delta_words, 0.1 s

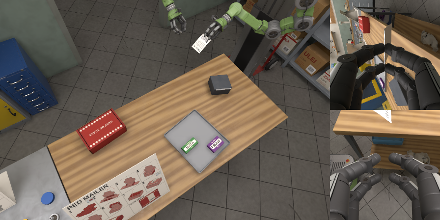R 156 1000 1152, 48 64 -59, -78 0 -63, 11, tips 18 -14 146, 18 14 147, -18 14 147, -18 -14 147. L 325 967 1066, -70 42 -58, 33 91 27, 0, tips 18 5 146, 18 -7 146, -18 -6 147, -18 6 146. Base. Camera 2009, 4 88 47, 100 -4 0

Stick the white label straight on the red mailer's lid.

R left 2 down 1 away 1 tipaway 0 open 1t500500500i500500500m500501500r500500500 L left 2 down 1 away 1 tipaway 0t500489495i500516492m500517492r500486494 B503471537
